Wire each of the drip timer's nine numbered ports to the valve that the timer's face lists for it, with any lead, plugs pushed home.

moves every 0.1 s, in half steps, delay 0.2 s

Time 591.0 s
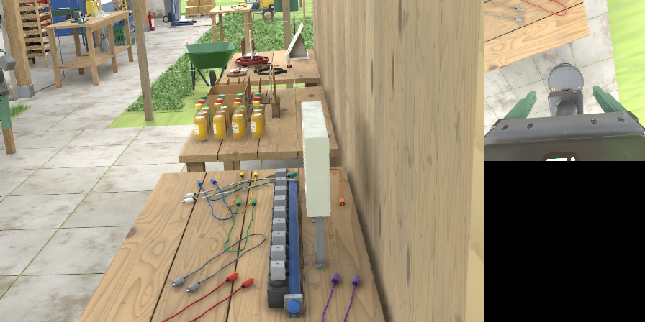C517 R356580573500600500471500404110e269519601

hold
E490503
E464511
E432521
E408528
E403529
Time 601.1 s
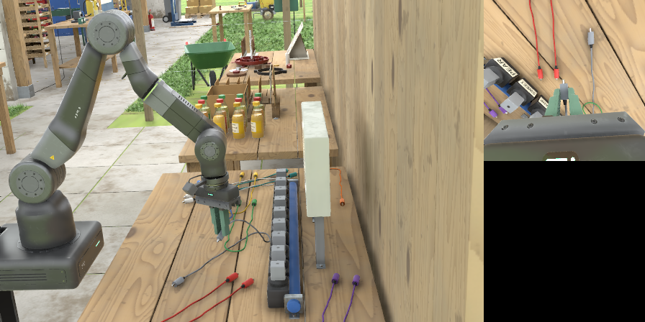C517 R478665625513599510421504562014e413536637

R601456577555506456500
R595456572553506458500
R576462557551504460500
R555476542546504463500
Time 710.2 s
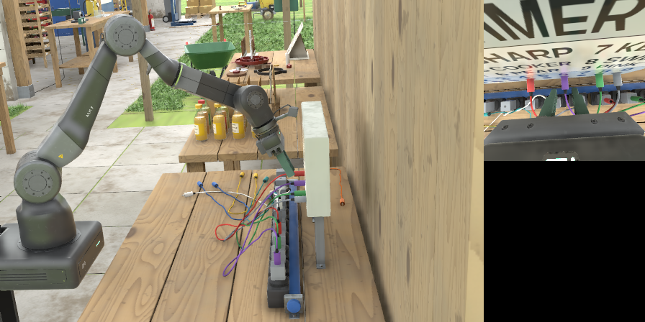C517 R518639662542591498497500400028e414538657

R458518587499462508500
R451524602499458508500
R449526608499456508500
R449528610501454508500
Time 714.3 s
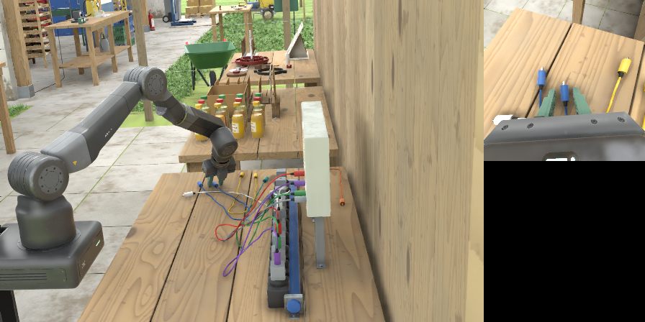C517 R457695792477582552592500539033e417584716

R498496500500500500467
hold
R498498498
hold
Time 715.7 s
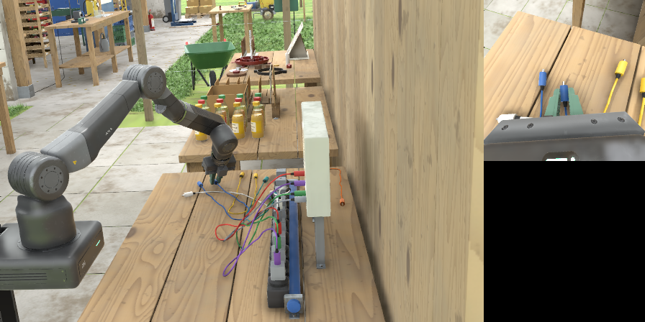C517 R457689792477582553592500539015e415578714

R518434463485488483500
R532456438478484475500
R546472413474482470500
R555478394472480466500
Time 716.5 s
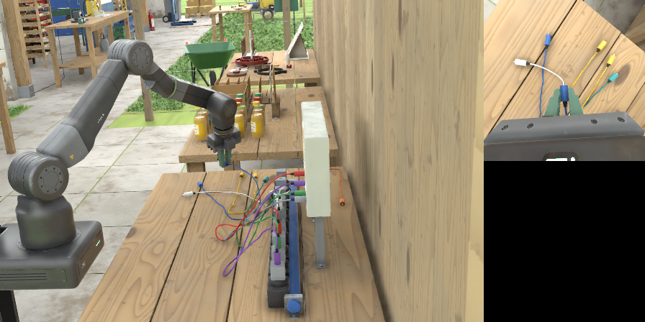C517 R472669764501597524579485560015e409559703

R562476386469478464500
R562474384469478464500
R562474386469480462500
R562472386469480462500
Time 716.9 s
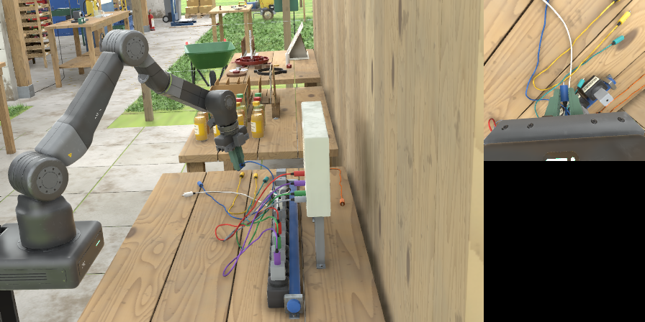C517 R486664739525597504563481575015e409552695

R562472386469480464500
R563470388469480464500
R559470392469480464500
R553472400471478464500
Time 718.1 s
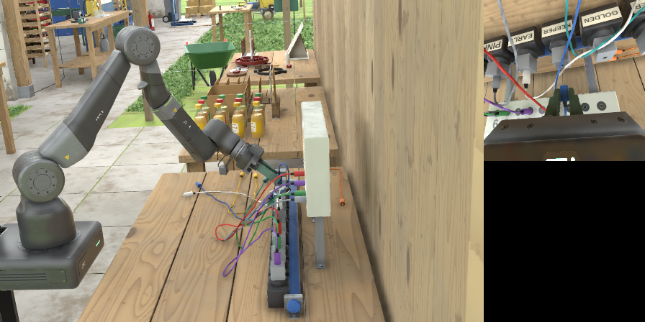C517 R514660692578559481524500597015e423552675

hold
hold
R492500499
R486504495500500498500
R482506495
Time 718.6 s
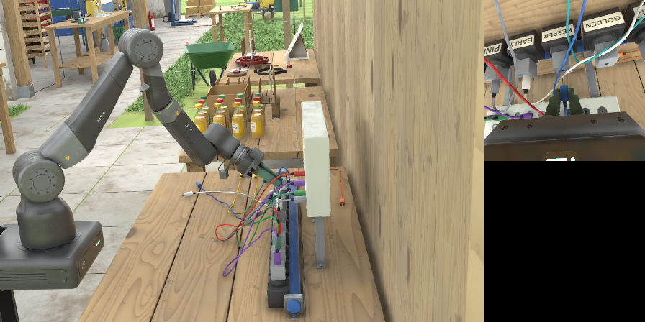C517 R513661692578559481524500597015e424552675

R484506495
R490502497
hold
hold
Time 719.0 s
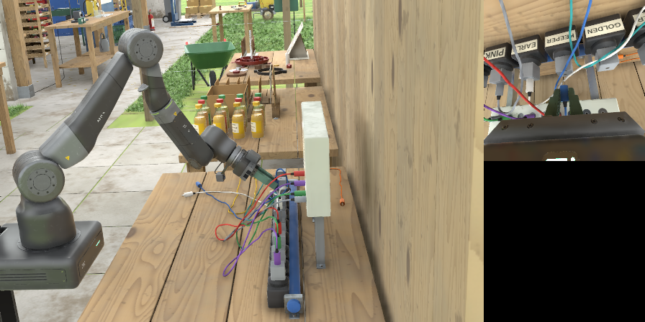C517 R510663692579558481524500597015e424552675

R498502498
R498508500
R498514500
R498516502
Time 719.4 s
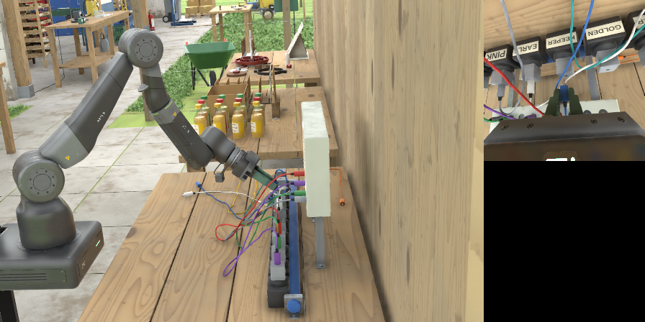C517 R510664691579558481524500597015e424553675

R500510500
R502502500
R508498499
R512498499
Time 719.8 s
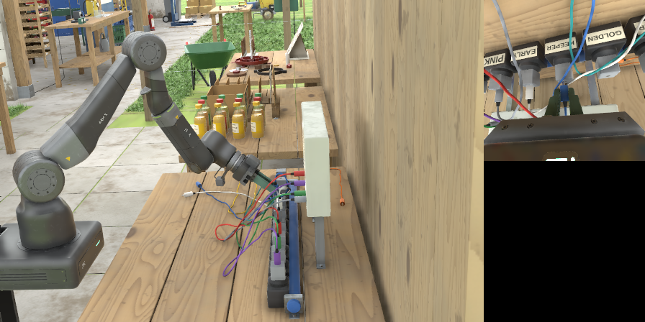C517 R511666692579558481524500597015e426555676

R510498499
R506498500
hold
hold
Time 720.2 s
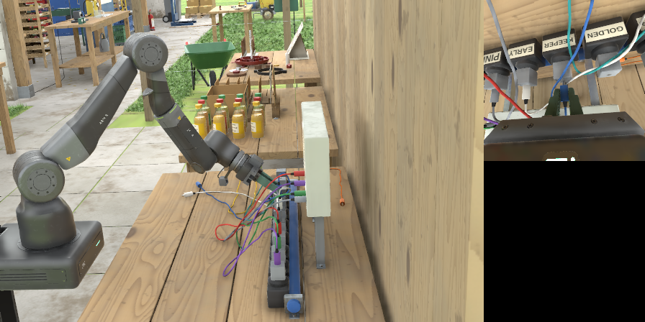C517 R513666692579558481524500597015e427556676

hold
R502498502
R504498506
R507498508
R506498506
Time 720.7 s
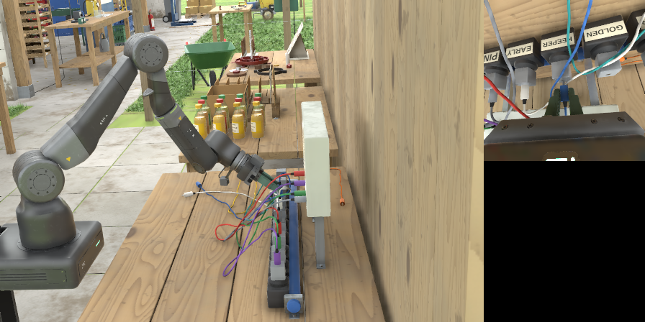C517 R514666693579558481524500597015e427556676

R500498500
R491498493
R489498489
R489498491
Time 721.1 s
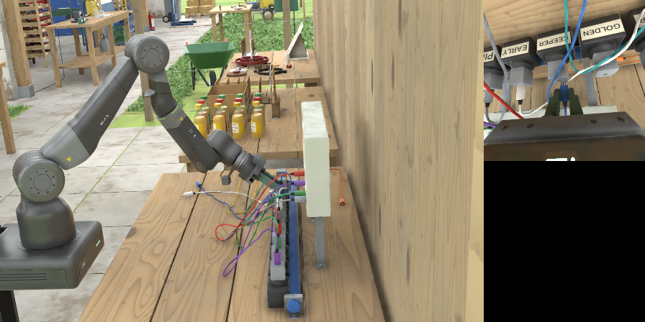C517 R514666693579558481524500597015e427556677

R494498494
hold
hold
hold
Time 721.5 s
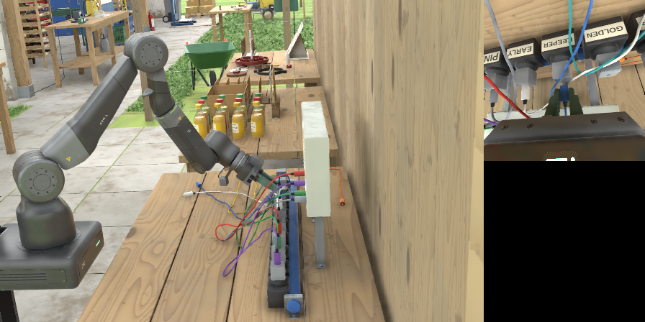C517 R513666692579558481524500597015e427556676

R498500498
R498504498
R498510498
R498516498
R498522498
R498526500
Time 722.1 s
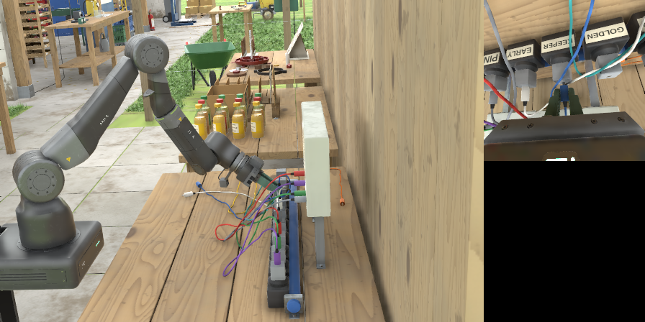C517 R513668692579557481524500597015e428557676

R498528498
R500528498
R498524498
hold
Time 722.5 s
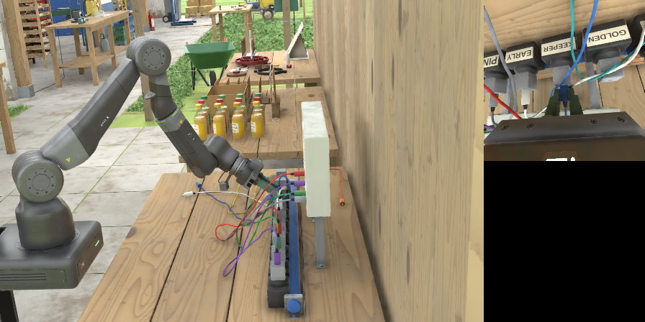C517 R513669692580556480524500597015e429558677

hold
R498510500
R498498500
R498496500
hold
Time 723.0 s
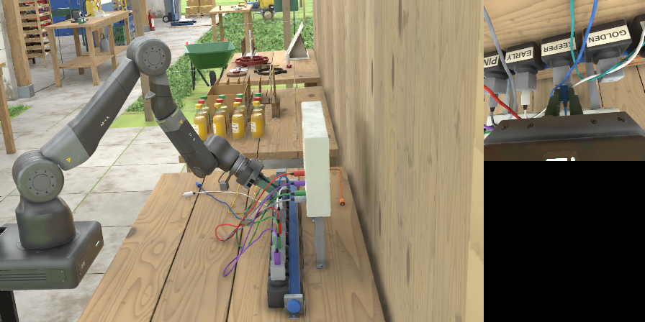C517 R513669692579558480524500597015e428558677

hold
R498494498502500500513
hold
R498494500500500500500
hold
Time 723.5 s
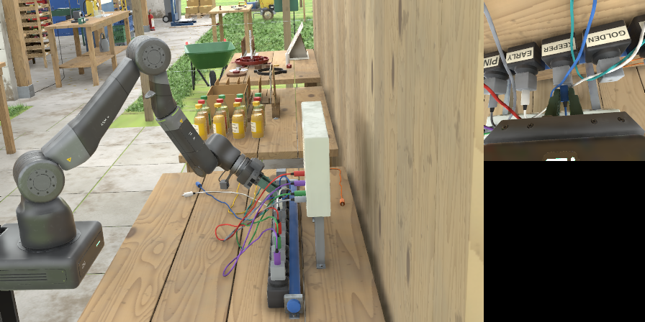C517 R513669692579558481524500597025e428557676

R498500498
hold
hold
hold
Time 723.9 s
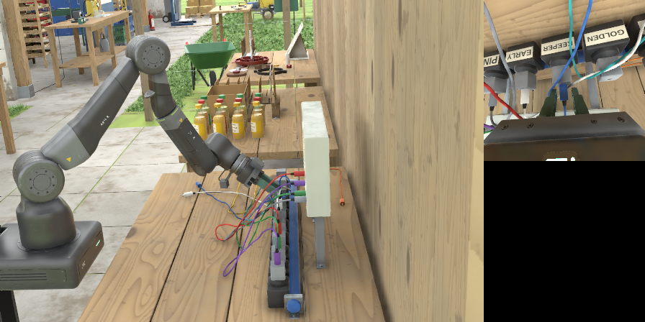C517 R513669692579558481524500597028e428557676

R486490501
R472480504
R453464511502502500500
R441456518504506500500
R454466531510516497500
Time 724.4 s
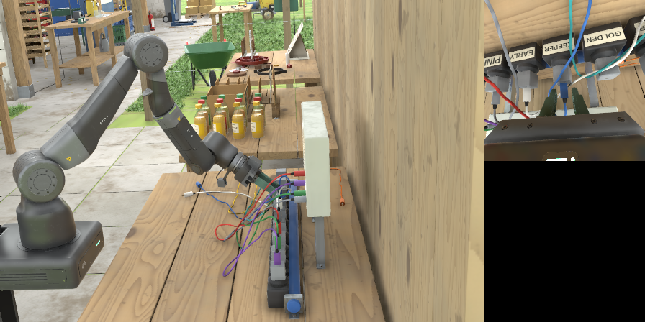C517 R509666693579559481524500597028e423553677

R475486546518528497500
R491502571526538498500
R492508595532546498500
R492510611538548501500
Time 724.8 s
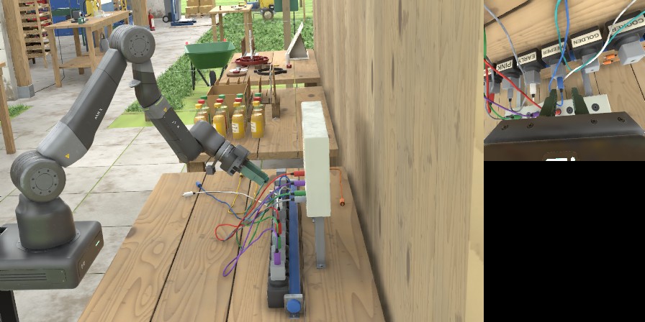C517 R501661702576560475538490592028e416552687

R490512617543546507500
R490514619545544513500
R490514621547540515505
R490514623549536519500
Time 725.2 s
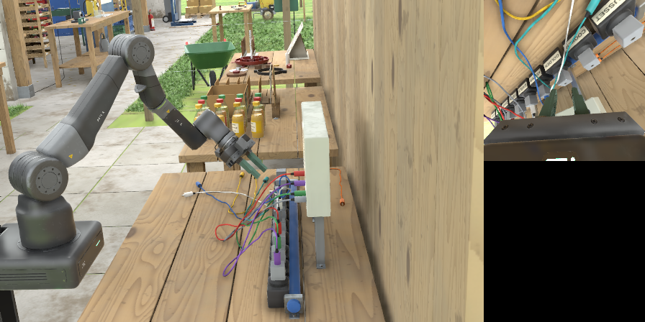C517 R500663727564570469567468566028e412561703

R488514625552532523500
R489514629556526526500
R491512631558522528500
R491508631560518530500
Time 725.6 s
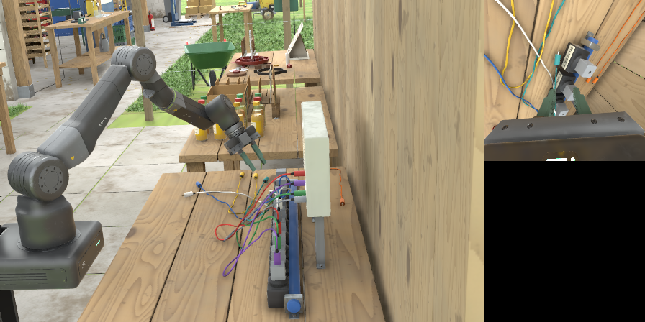C517 R498667754545588484586461532033e412571712

R491508631562514530500
R491504631564508532500
R492502623564502534500
R493500601562498532500
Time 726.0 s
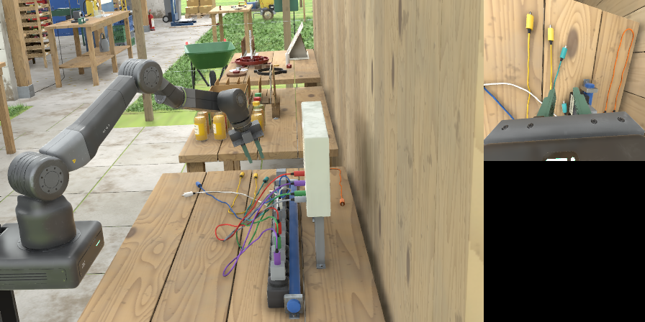C517 R496670784524595522596474505033e416582716

R493504575558496528500
R497520540544496521500
R497542514527498514500
R498542502
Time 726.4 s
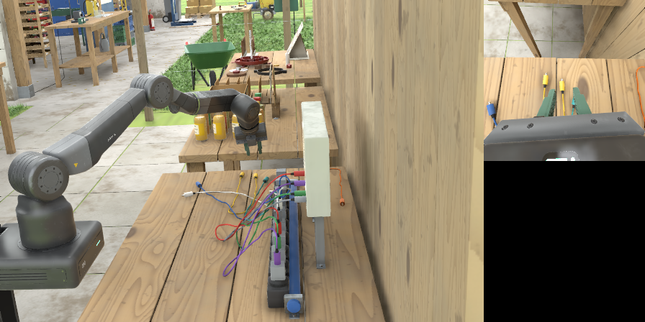C517 R495671805504580560600495500033e424593715

R500528498504500502500
R498514496
hold
hold
